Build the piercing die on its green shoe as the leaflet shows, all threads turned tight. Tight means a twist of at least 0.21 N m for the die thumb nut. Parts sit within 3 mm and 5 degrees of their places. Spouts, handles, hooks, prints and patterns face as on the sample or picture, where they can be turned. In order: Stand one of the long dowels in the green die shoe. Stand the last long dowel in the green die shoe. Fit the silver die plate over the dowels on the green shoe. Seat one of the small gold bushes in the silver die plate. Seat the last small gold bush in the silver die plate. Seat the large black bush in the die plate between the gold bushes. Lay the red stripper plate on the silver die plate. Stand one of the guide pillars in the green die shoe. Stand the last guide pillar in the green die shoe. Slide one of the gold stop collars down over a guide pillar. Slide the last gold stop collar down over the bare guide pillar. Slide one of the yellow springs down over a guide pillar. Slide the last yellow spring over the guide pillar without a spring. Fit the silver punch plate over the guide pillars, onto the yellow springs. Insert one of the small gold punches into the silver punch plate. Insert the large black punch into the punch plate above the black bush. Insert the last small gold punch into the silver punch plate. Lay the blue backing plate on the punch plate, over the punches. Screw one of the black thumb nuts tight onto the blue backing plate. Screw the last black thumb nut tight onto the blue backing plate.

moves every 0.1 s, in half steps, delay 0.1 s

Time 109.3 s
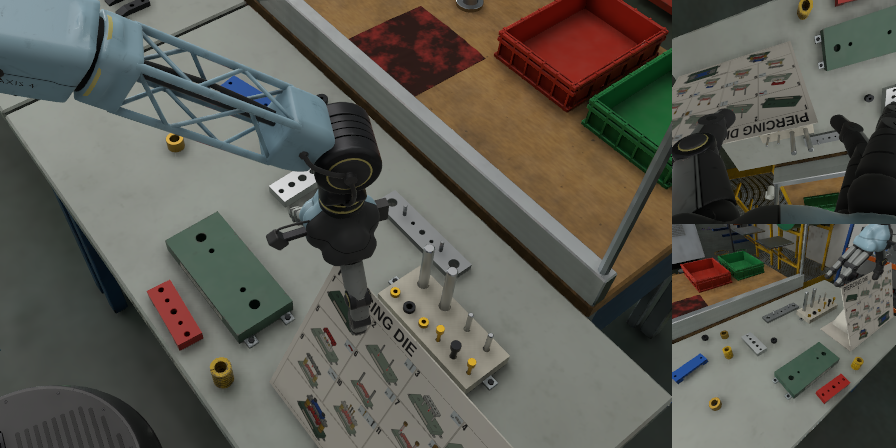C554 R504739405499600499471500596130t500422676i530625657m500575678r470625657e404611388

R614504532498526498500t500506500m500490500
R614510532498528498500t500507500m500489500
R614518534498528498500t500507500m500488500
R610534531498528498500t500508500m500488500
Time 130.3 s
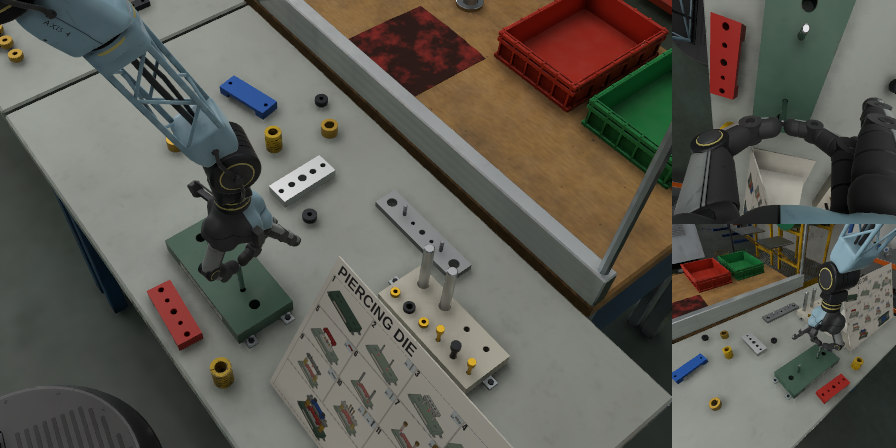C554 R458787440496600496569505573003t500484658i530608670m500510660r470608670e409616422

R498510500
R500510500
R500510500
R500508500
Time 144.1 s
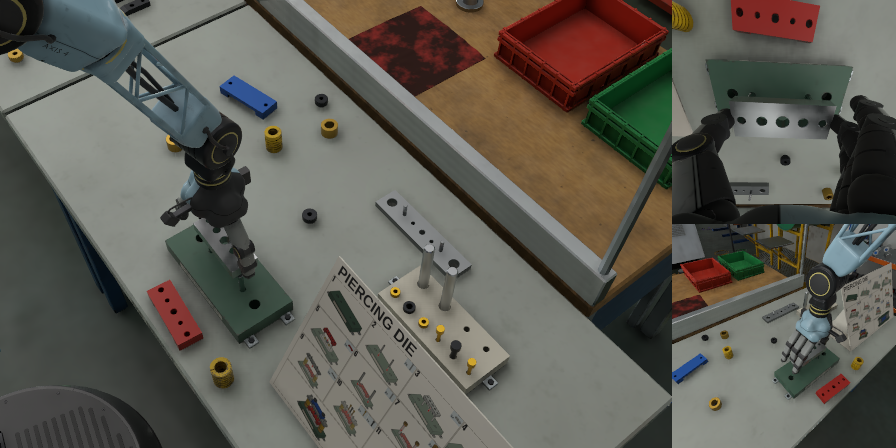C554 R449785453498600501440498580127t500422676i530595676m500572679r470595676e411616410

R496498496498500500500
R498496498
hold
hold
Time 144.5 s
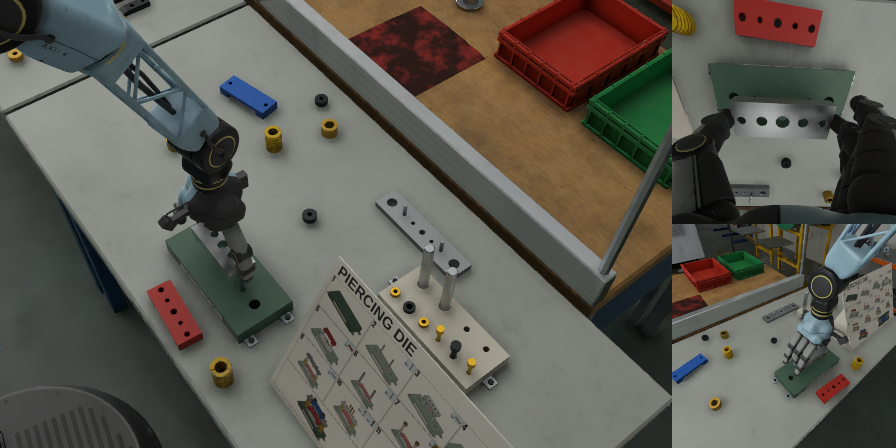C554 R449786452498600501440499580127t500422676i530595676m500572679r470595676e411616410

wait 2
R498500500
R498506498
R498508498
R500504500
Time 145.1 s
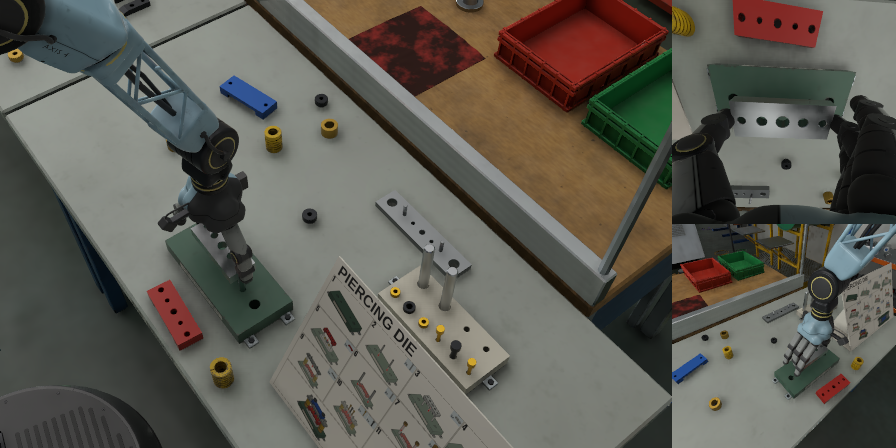C554 R448787451498600501440499580127t500422676i530595676m500572679r470595676e412616410

R498502500
R498502500
R500504498
R500504498
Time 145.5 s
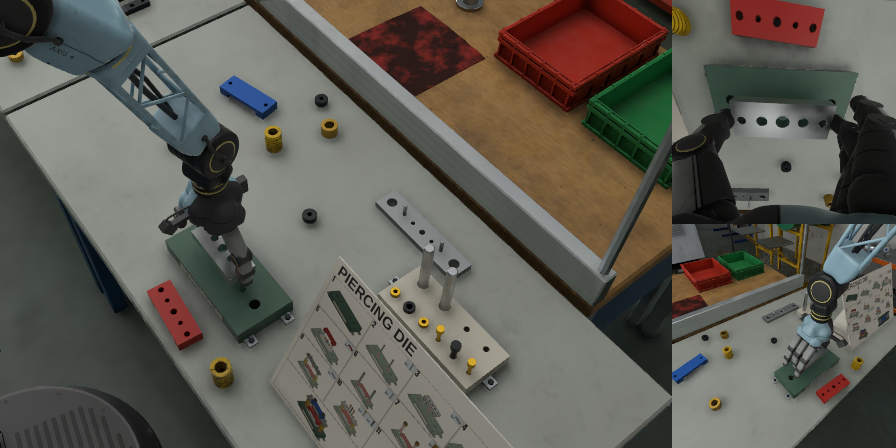C554 R448789451498600501440499580127t500422676i530595676m500572679r470595676e413618411

R500506500
R500506500
R500502500
hold
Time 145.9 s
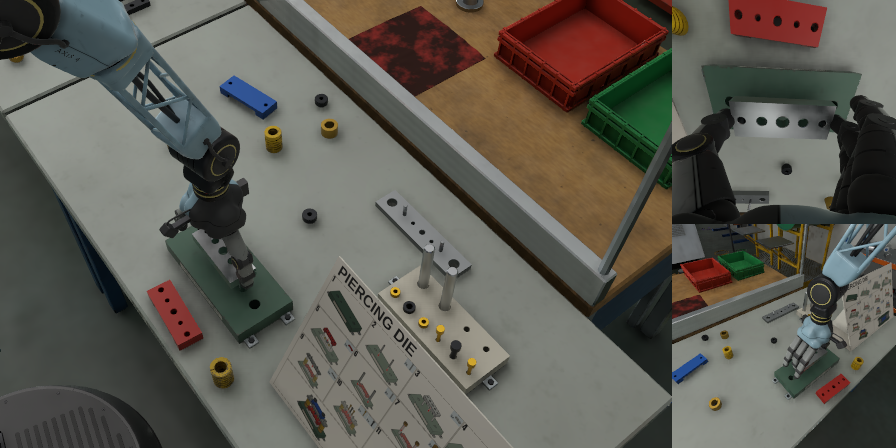C554 R448791451498600501440499580127t500422676i530595676m500572679r470595676e414619412

hold
hold
R498506500
R498520500
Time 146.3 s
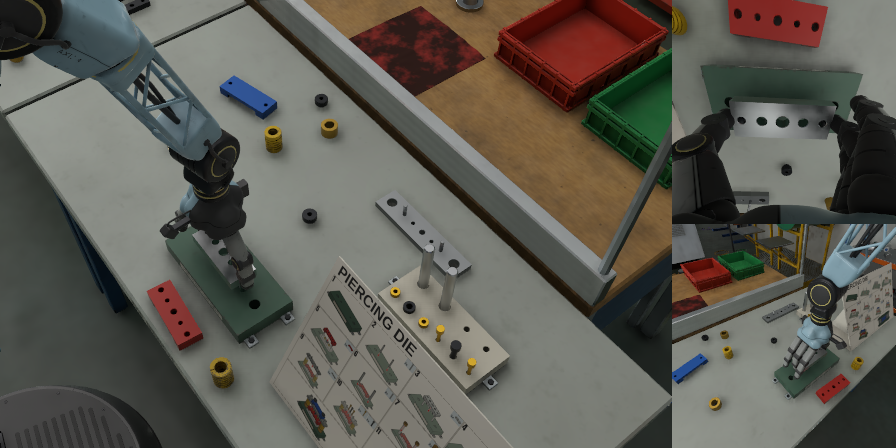C554 R448791451498600501440499580127t500422676i530595676m500572679r470595676e414619412

R498530500
R500532500
R500530500
R498530500502498500500
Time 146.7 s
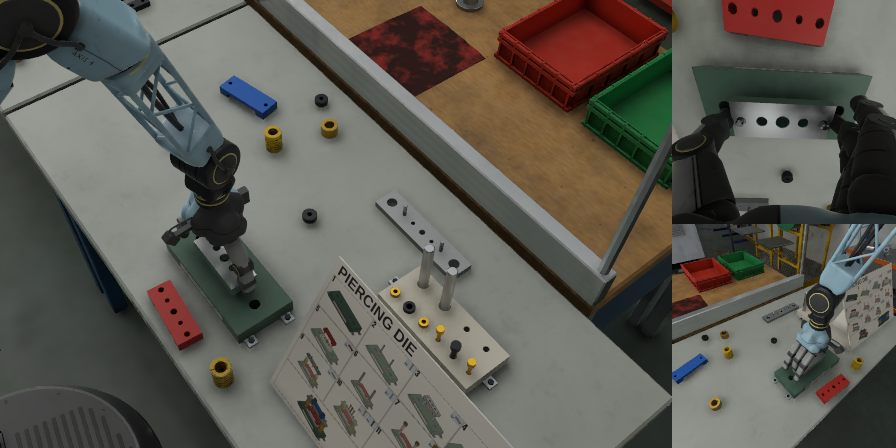C554 R448797451499600500440500580127t500422676i530595676m500572679r470595676e417622416

R498528500
R500524500
R500518500
R500516500
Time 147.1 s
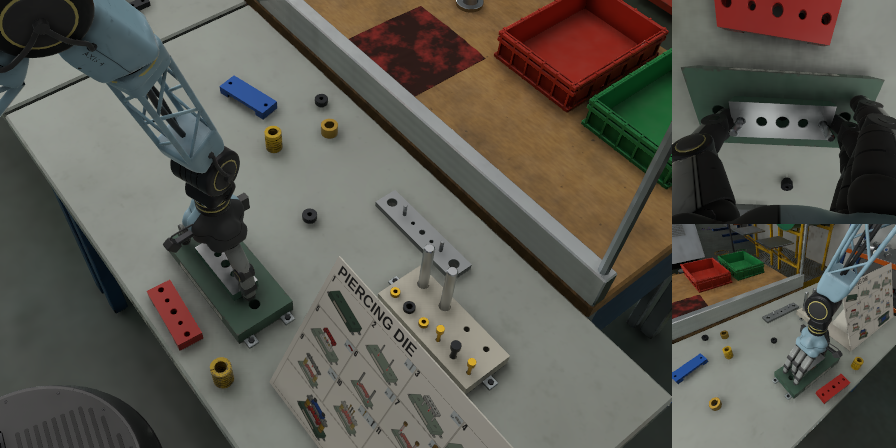C554 R448801451500600500439500580127t500422676i530595676m500572678r470595676e420625420

R500518500
hold
R498512500
Rt500531502m500454498
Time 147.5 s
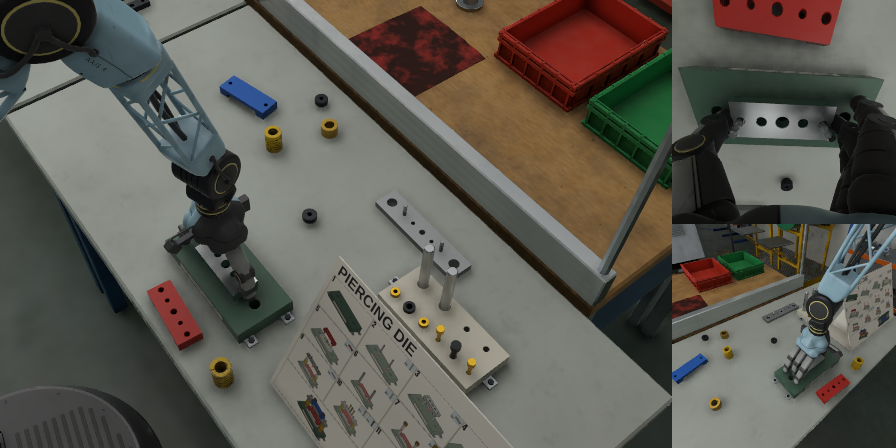C554 R448802451499600501440499580127t500422676i530595676m500572678r470595676e421625418

R500508500t500510502m500484502
R500502500t500499500m500500501
R500500500m500501500
R498498500
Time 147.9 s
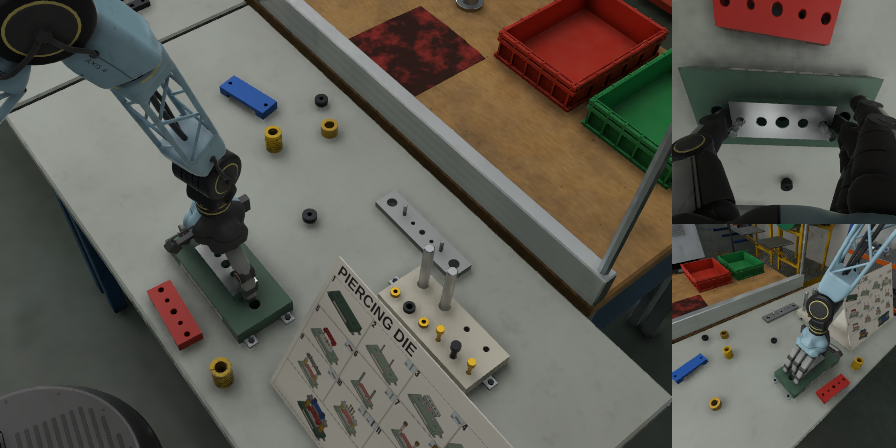C554 R448801451499600501440499580131t500420676i530595676m500574678r470595676e421625418

R498494500t500500501m500500501
R500490500t500498501m500502501
Rt500494501i500510495m500508500r500510495
Rt500491500i500517491m500509499r500517491
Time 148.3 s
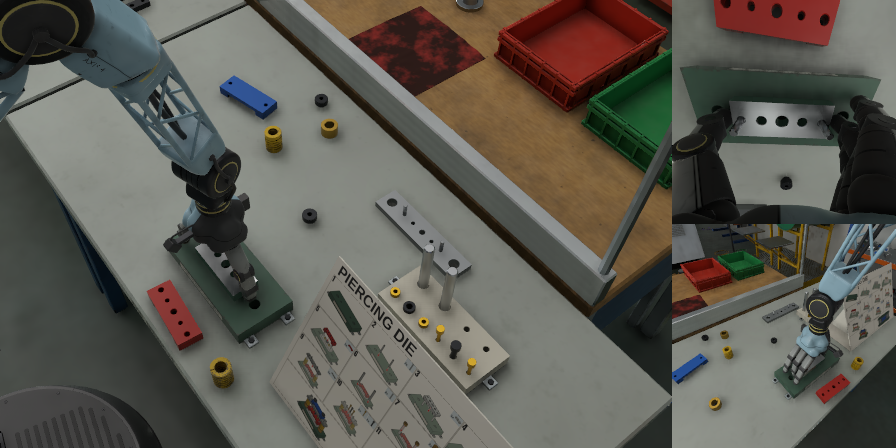C554 R448800451499600501439498580135t500418676i530595676m500576679r470595676e420625417

Rt500495500i500519489r500519489
Rt500499500i500516489r500516489
Rt500503500i500512491r500512491
R502486500t500502500i500510492m500501500r500510492
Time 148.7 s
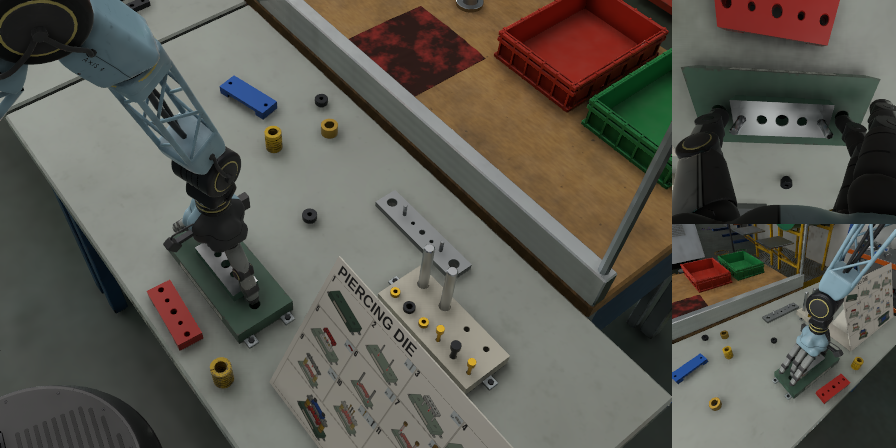C554 R448800451499600501439499580149t500412676i530616664m500583678r470616664e420624417

R504460500
R520434502t500501499i500503497m500496500r500503497
R544418504500496498500t500504499m500492500e464464455
R574420506500488498500t500508500m500490500e478476454
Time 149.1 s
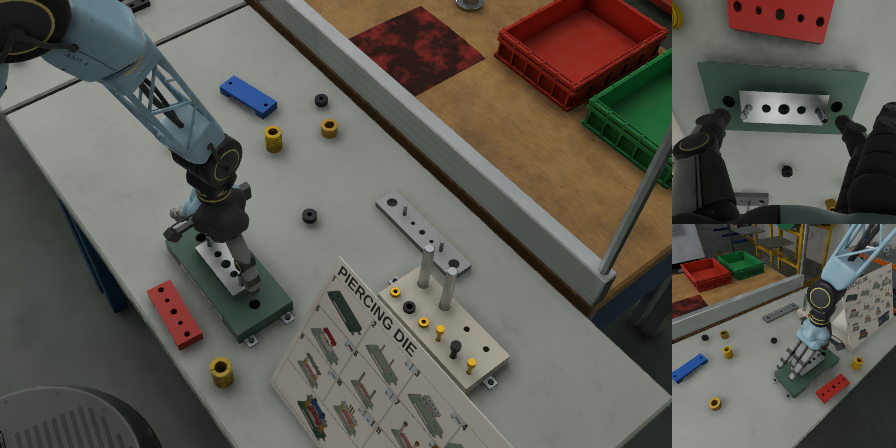C554 R451791451499600501439499579144t500414676i530623659m500582678r470623659e416621413

R595432510502482498500t500510500m500490500e500494458
R610450509502480498500t500510500m500490500e521512462
R616466510502478496500t500508500m500489500
R616472506502478494500t500507500m500489500
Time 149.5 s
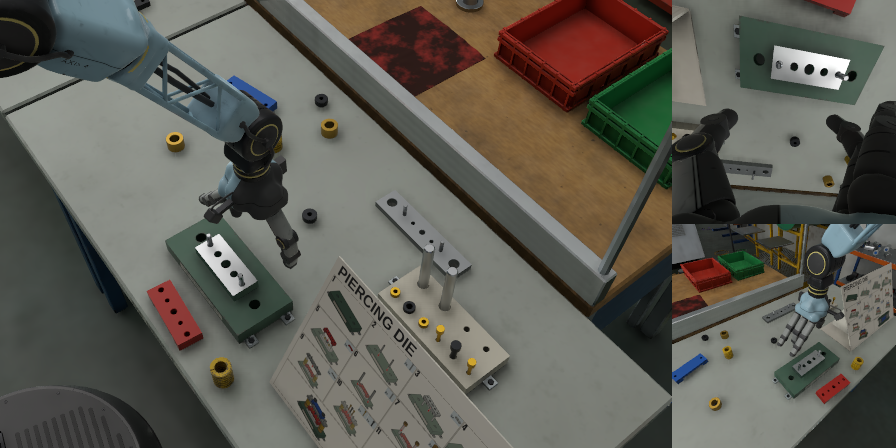C554 R470779453500600502430499571121t500425676i530621660m500569678r470621660e415618405

R616474500502478494500t500507500m500488500
R617474490502478494500t500507500m500488500
R616476478502478494500t500508500m500488500
R611476467504478494500t500509500m500489498
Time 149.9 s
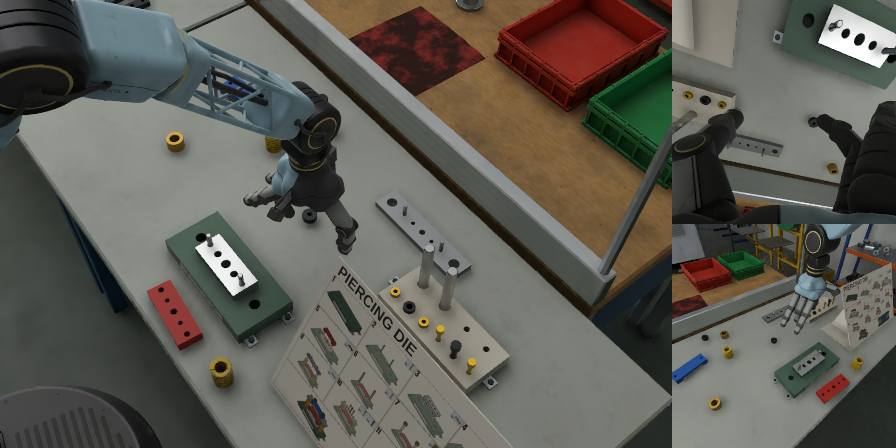C554 R493773453503600504419500559099t500432676i530621660m500554678r470621660e423625398

R608474455504478494500t500509499m500489492
R603476444504478494500t500510500m500489488
R598476436502478494500t500510500m500490485
R592484431502478496500t500510500m500490489
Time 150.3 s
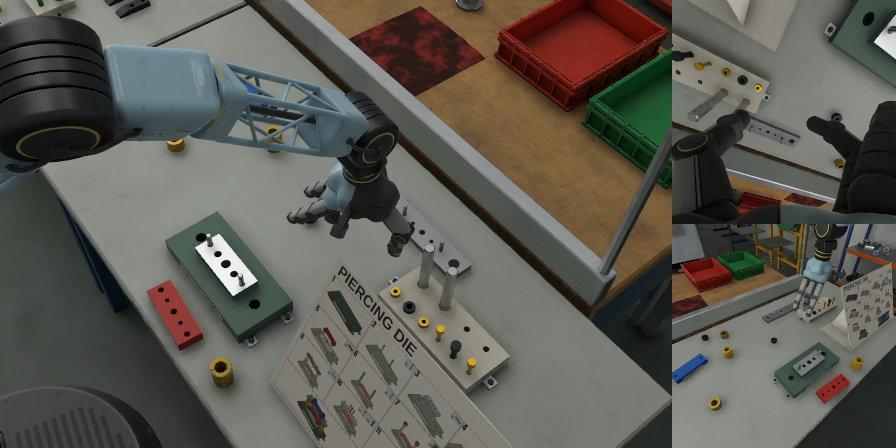C554 R514768443505600507411501546073t500443676i530621660m500539668r470621660e430633389

R590500427502478496500t500509496m500490494
R584530431504478496500t500510491m500490498
R571562438504478494500t500511487m500495500
R554588452504480496500t500511485m500496500
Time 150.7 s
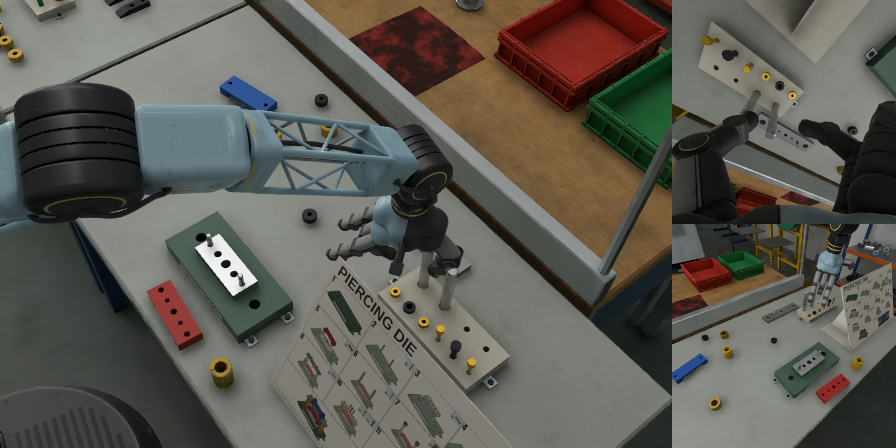C554 R532770430505599510405501531049t500455671i530621660m500527660r470621660e437643378

R537606469502484496500t500510489
R524608482502490496500t500509494
R511600491t500507499
R504580496500500498500t500506501
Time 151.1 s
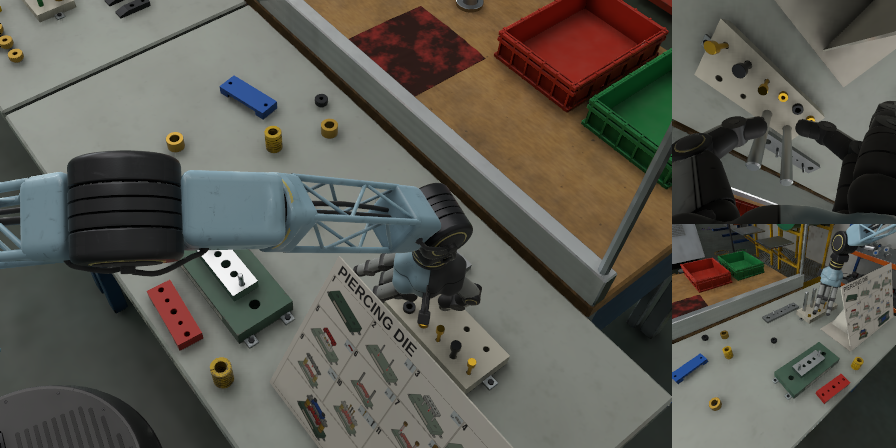C554 R539790423505599513402502521033t500468657i530621660m500525660r470621660e445660372

R500558500t500500501m500496499
R500534502t500503500i500505496m500500501r500505496
R498518502t500502500m500501500
hold
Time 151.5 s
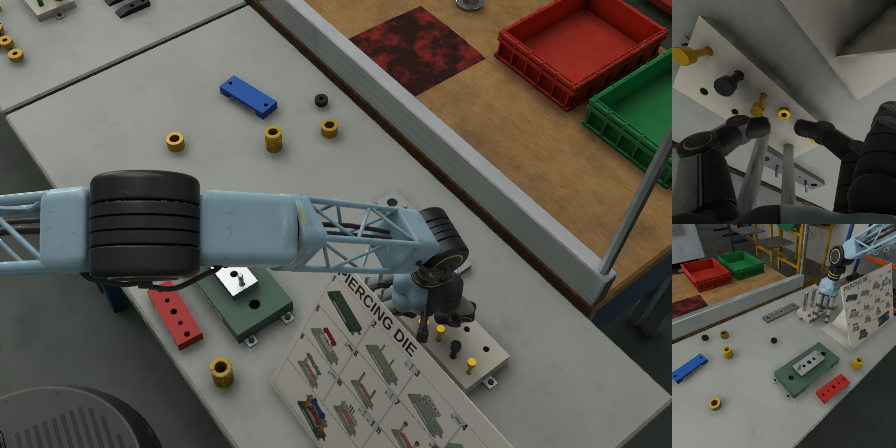C554 R540801423506599513402503521029t500471658i530623659m500523660r470623659e449667373

Ri500501499r500501499
hold
R500500500
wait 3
R500506500
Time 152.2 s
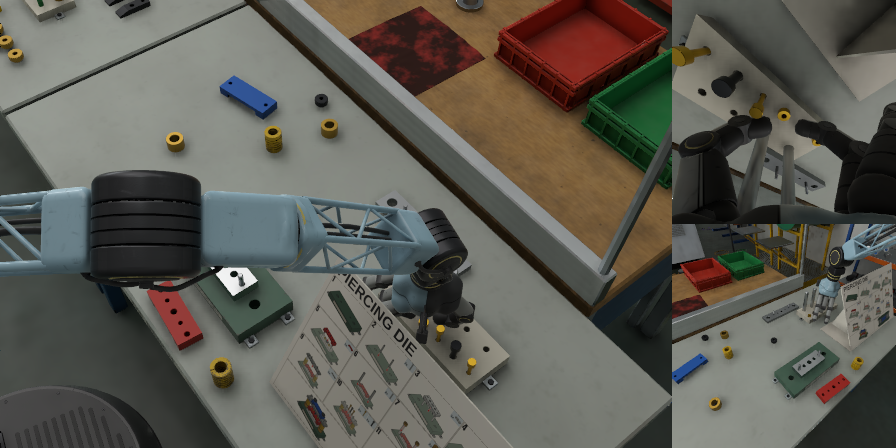C554 R539802423506599513402503522029t500473658i530625657m500525660r470625657e449668373

R500512502
R500518502
R500518502
R500518500
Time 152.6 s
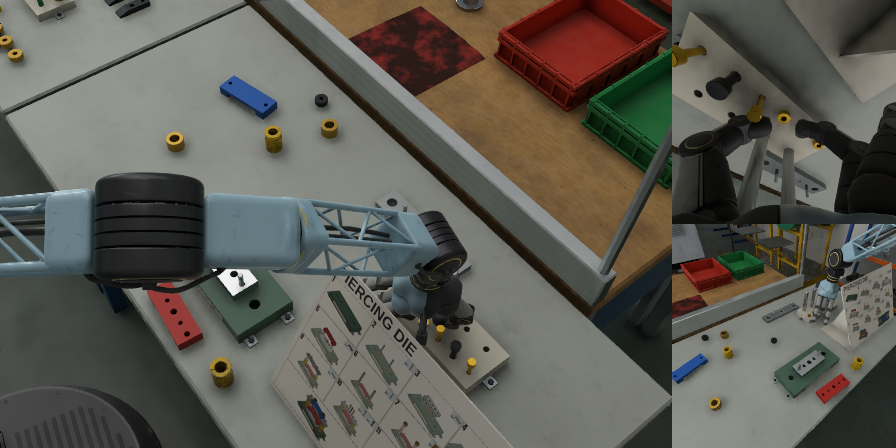C554 R540804423506599513402503521029t500473658i530625657m500525660r470625657e450669373

R500514500t500502500m500498500
R500510500t500505500m500495500
hold
R500502500t500504500m500495500
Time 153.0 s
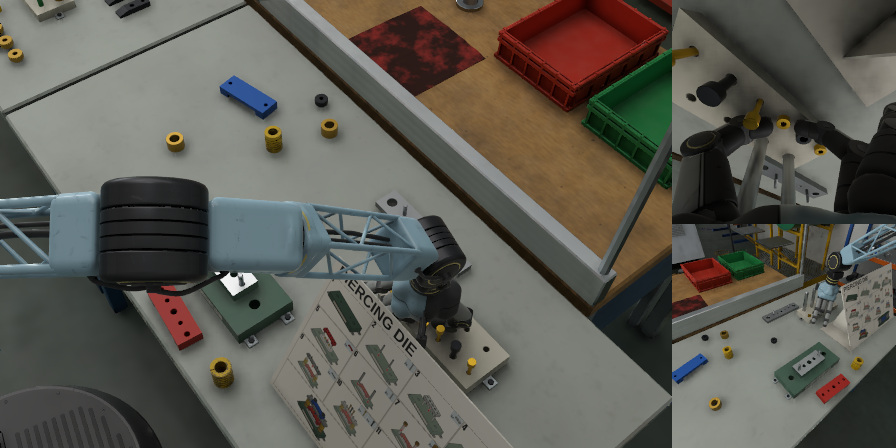C554 R540807423506599513402503521023t500475658i530625657m500522660r470625657e451671373

Rt500503500m500495500
Rt500503500m500495500
Rt500503500m500495500
Rt500504500m500495500
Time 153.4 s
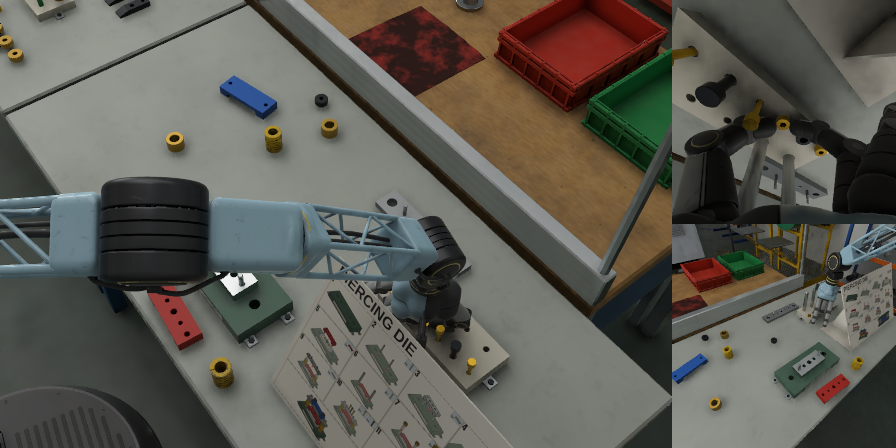C554 R540807423506599513402503522015t500479658i530625657m500516660r470625657e451671374

Rt500500499m500499499
Rt500502498i500497503m500496497r500497503
Ri500494505r500494505
Rt500503499i500493506m500495498r500493506
R500492500t500503499
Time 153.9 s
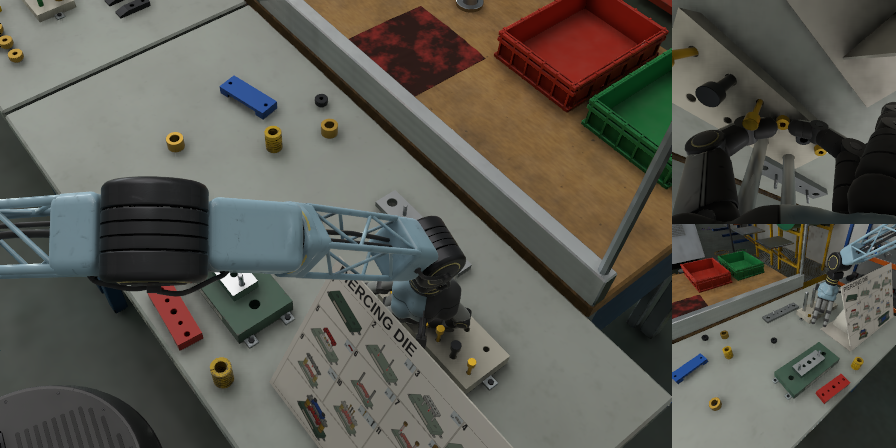C554 R540807423506599513402503522012t500480658i530623659m500515659r470623659e451671374

R500476500i500494505r500494505
R500458500m500495498
R498446500t500504498i500496503m500494497r500496503
R496428502
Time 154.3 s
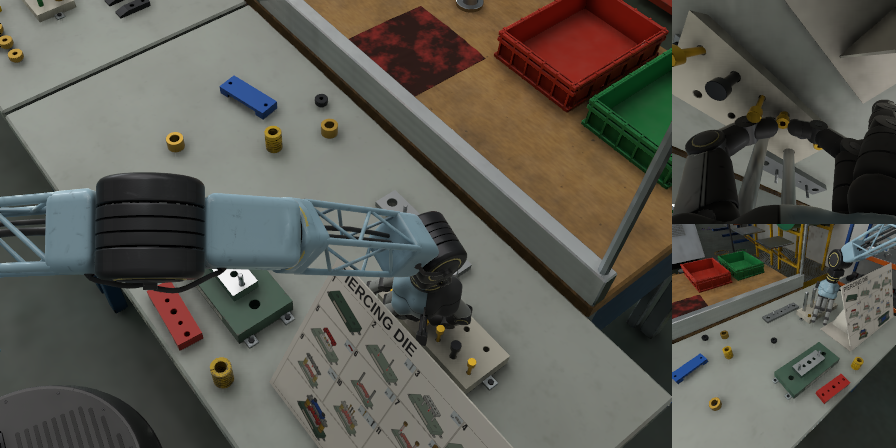C554 R540803423506599513402503522011t500480658i530616665m500515660r470616665e450668373

R494406505500502500500t500505498i500498501m500492497r500498501
R487390513500510500500t500505497i500495503m500491496r500495503
R476388522498522500500t500506497i500493504r500493504
R463398535498536502500i500492505r500492505
